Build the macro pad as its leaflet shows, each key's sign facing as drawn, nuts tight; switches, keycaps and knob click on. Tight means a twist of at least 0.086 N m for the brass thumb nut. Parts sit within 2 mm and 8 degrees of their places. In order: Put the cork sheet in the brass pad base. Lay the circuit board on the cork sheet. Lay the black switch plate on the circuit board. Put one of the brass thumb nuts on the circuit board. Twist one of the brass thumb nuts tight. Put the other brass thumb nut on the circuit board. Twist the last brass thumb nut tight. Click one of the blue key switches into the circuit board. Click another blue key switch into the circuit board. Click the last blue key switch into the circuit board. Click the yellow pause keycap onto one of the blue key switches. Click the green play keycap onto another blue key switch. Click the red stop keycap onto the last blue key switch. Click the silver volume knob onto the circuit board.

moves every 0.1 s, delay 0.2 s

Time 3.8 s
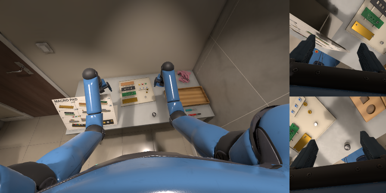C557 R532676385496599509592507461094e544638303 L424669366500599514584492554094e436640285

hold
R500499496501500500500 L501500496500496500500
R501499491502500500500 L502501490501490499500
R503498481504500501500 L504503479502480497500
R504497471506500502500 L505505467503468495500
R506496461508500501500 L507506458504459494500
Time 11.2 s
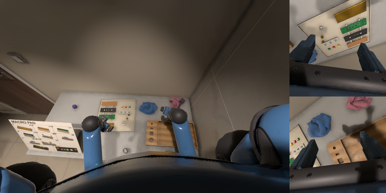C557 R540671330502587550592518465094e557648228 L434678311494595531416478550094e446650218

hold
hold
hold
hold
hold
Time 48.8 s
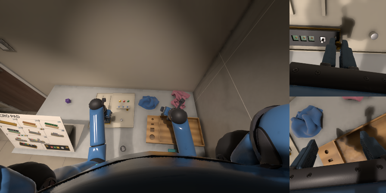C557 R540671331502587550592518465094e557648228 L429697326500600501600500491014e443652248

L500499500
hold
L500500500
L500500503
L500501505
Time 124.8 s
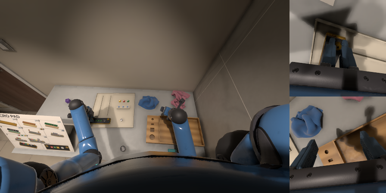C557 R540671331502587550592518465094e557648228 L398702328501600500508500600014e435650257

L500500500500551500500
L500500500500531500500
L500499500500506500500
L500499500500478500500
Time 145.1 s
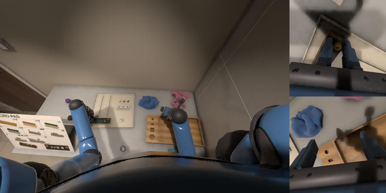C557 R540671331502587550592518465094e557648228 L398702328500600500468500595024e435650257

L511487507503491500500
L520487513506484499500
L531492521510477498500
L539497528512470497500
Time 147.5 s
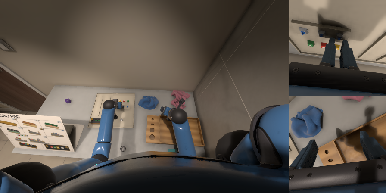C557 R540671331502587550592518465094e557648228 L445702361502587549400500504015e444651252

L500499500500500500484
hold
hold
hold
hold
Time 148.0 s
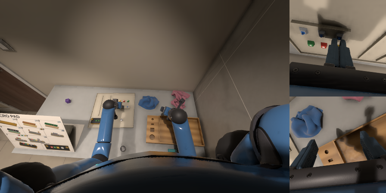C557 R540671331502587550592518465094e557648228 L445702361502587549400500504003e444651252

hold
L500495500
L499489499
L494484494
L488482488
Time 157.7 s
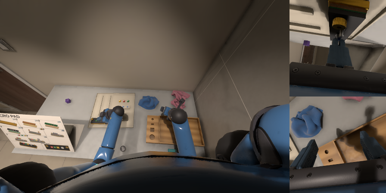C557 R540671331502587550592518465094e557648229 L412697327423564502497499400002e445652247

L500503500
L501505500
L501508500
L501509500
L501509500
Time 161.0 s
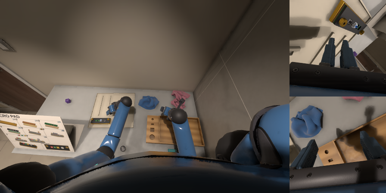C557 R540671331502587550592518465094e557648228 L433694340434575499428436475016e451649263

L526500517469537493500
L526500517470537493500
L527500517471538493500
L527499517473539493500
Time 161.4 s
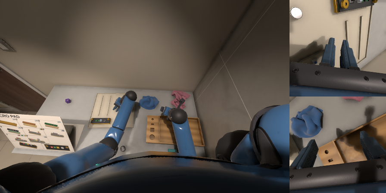C557 R540671331502587550592518465094e557648228 L443694347440580498426445539016e454646270

L526500517474539492500
L524501516476537493500
L521502514480533494500
L516504510486524495500
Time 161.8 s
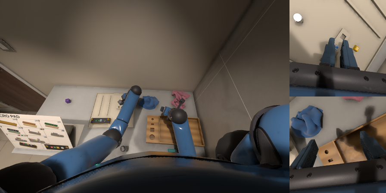C557 R540671331502587550592518465094e557648228 L456695355448585497468484593016e459640282

L510505506491515497500
L504503503496507499500
hold
hold
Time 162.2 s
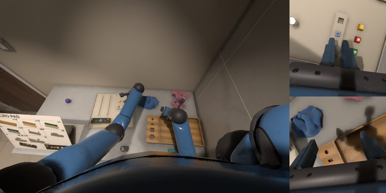C557 R540671330502587550592518465094e557648228 L461696358451587496493500600016e462637286

L497501499500501499500
L492503499
L486505498500502500500
L481507498500503500500
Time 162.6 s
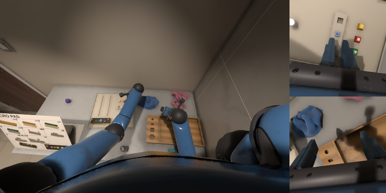C557 R540671331502587550592518465094e557648228 L460697358452588497494500600016e461638286

L481509498501503500500
L485510498501503500500
L491508499
L497505499
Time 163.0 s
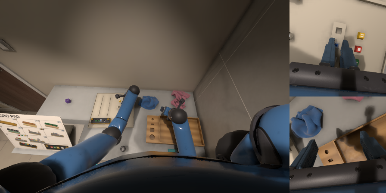C557 R540671331502587550592518465094e557648228 L452701357452588500499500600016e457641282

hold
L500500500
L500500500500500500484
hold
hold
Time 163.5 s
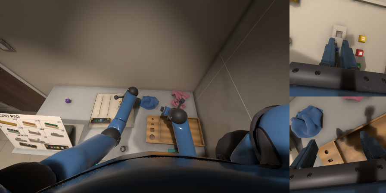C557 R540671331502587550592518465094e557648228 L451702357452588500499500600016e456641281

hold
hold
hold
hold
hold
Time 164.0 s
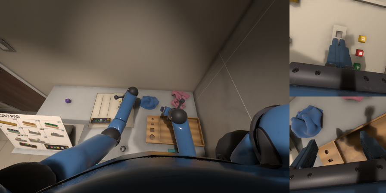C557 R540671331502587550592518465094e557648228 L451702357452588500499500600002e456641281

L500494500
L498487499
L491479494
L481474487
L468480478
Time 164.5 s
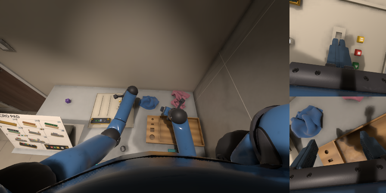C557 R540671330502587550592518465094e557648228 L450698357452588500499500600002e456641281

L457489472
L451496468
L451499467
L453501468500501501500
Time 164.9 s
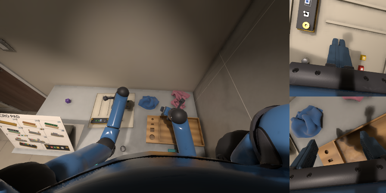C557 R540671331502587550592518465094e557648228 L435691347452588500499499600002e450647270

L458502472
L469504479
L481505487
L492504495
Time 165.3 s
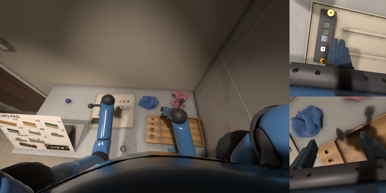C557 R540671331502587550592518465094e557648229 L415692334452588501500499600002e444651255

L498501499
L500500500
hold
hold
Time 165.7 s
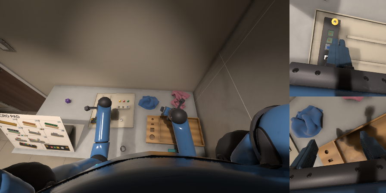C557 R540671330502587550592518465094e557648228 L412693331452587501500499600002e443651252

L498500498
L496501496
L493502492
L490502489
L491502490
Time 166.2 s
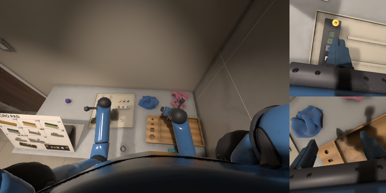C557 R540671331502587550592518465094e557648228 L410693330452588501500499600002e443652250

L494502493
L496502496
L498503499
L500505500
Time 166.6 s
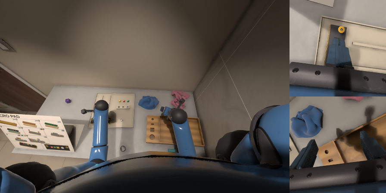C557 R540671331502587550592518465094e557648229 L407694326452588501500499600002e443652247

L501506500
L500506500
L500506500
L500504500
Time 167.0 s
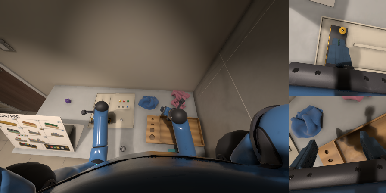C557 R540671331502587550592518465094e557648228 L407697326452587500500499600002e443652247

L500502500
hold
hold
hold
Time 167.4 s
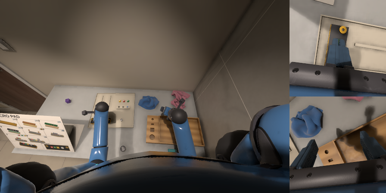C557 R540671331502587550592518465094e557648228 L407698326452588501500499600002e443652247

L500503500
L501506500
L501507500
L501509499
L501509499
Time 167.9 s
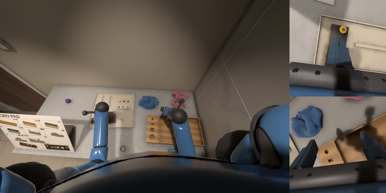C557 R540671331502586550592518465094e557648229 L407699327451587501500499600002e443652247

L500509499
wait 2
L500506499
L500504500
L500501500
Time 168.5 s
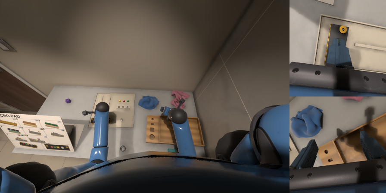C557 R540671331502586550592518465094e557648229 L406699327451587501500499600002e443652247

L500499500
L500498500
hold
hold
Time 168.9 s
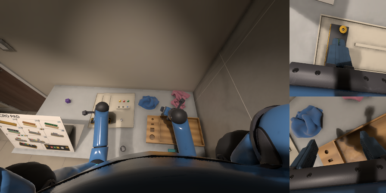C557 R540671330502587550592518465094e557648228 L407699326452588500500499600002e443652246

L500499500500500500513
L500500500
hold
hold
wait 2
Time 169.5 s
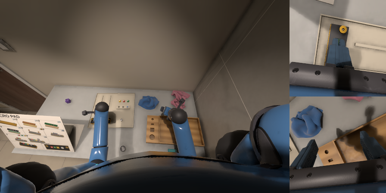C557 R540671331502587550592518465094e557648228 L407699326452588501500499600016e443652247

hold
hold
L503495501500502500500
L507490503500506500500
L517489507500514500500
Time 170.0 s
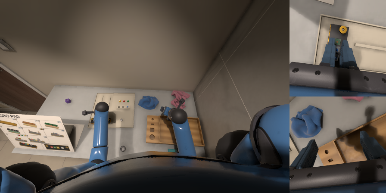C557 R540671331502587550592518465094e557648228 L407698327452588501501499600015e443652246

L528492512500523500500
L540496517500532500500
L548499520500539500500
L551500522500542500500
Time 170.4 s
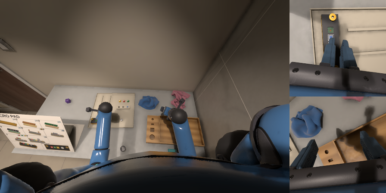C557 R540671331502587550592518465094e557648228 L419694332455588517535500594015e444652242

L551500523500542500500
L552500523500542500500
L551500522500542500500
L548501521500539499500
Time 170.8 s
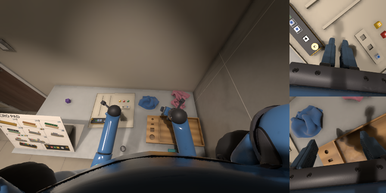C557 R540671331502587550592518465094e557648229 L442694342473587541584501554015e444652240

L542502519500535499500
L531504514501526499500
L519505508501515499500
L508504503500507499500
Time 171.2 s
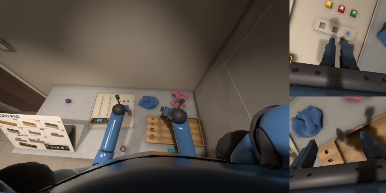C557 R540671331502587550592518465094e557648228 L459695349495587548600501509015e445652243

hold
hold
L500501504500500500500
L500503508
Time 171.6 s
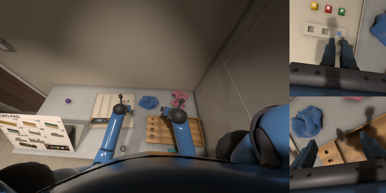C557 R540671331502587550592518465094e557648228 L463696350500587549600500499015e445652244

L500505514
L500508519
L500509518500499500500
L501510514
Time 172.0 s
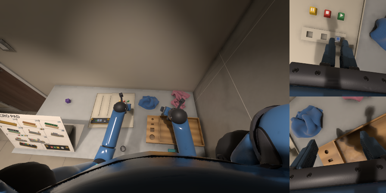C557 R540671331502587550592518465094e557648229 L463698355500587549600500499015e446652247

L501507508
L500504502
L500502500
hold
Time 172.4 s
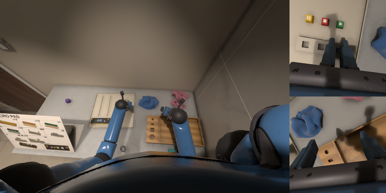C557 R540671330502587550592518465094e557648228 L463702360500587548600500500015e447651253

hold
L500500500500500500485
hold
hold
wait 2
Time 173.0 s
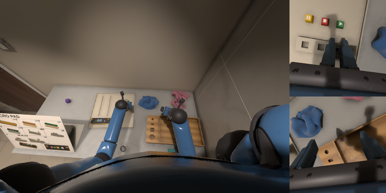C557 R540671331502587550592518465094e557648228 L463702360500587549600500500014e447651253

hold
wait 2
L500495500
L499489499
L496481498500497500500
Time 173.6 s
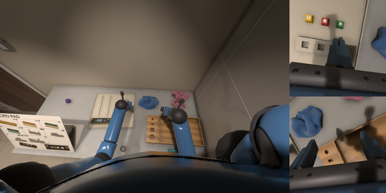C557 R540671331502587550592518465094e557648228 L463702360500587549600500500002e447651253

L491478495500493500500
L480483490500484500500
L469491484500474500500
L459497479500467500500
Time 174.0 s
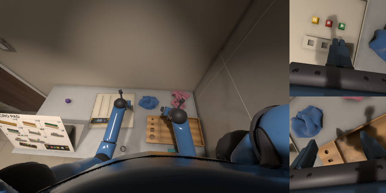C557 R540671331502587550592518465094e557648228 L460694359496587549600500509002e446651251

L452500475500462501500
L449500474499459501500
L449500474499459500500
L450500474500459500500
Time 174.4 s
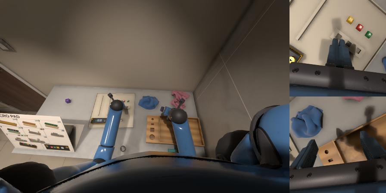C557 R540671331502587550592518465094e557648228 L444693350476587542586499551002e445652247

L451500474500460501500
L453499476499462501500
L459499479499466501500
L470500484499476501500
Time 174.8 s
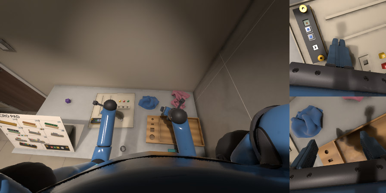C557 R540671331502587550592518465094e557648228 L421693339456588520540499592002e444652248

L482500491500485500500
L492500496500493500500
hold
hold
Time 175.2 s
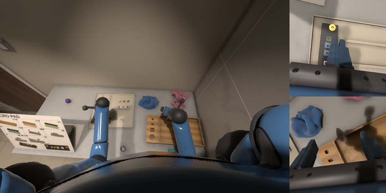C557 R540671330502587550592518465094e557648228 L407693331452588501501500600002e443651252

L498500498500500500500
L495501495
L492502492
L490502490
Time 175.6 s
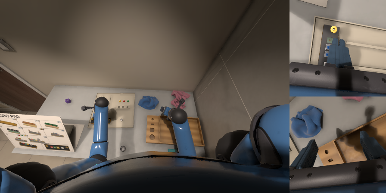C557 R540671331502587550592518465094e557648228 L406693331451587500500500600002e443651251

L491502490
L493502493
L497502497
L499503499
